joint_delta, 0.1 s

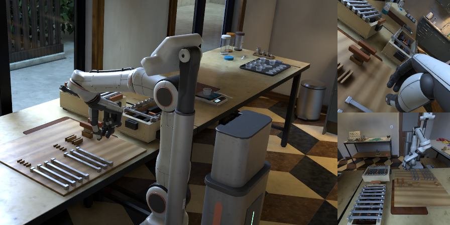R joints 4 -4 110 -66 91 71, 495 -165 99, 0 -2 -100, -2 -100 2, 14, tips 21 49 177, 34 84 177, 9 85 178, -14 57 94, -30 55 84. Torso joints 237. Base. Camera -575 1061 867, 49 -79 -38, -83 -55 8

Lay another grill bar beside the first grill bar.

R455504521508508543499t500500500i500500500m500500500r500500500l500500500 B500500500
